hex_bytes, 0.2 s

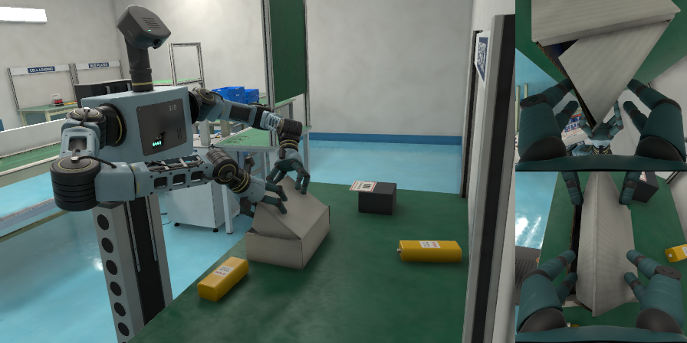R 4 404 1014, 49 70 52, 86 -29 -41, 69, tips 19 -43 131, 19 42 131, -19 43 131, -19 -44 131. L 62 404 1135, -11 70 -70, 86 -29 -42, 71, tips 18 43 130, 19 -44 131, -19 -43 131, -19 42 131. Base. Camera 543, -2 29 96, 100 7 0

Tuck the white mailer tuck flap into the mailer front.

7BE78C8457D280F7DB62B80080080080080080080080080080080080083D7888497F380B83A61D80080680E800800800800800800800800800800800800
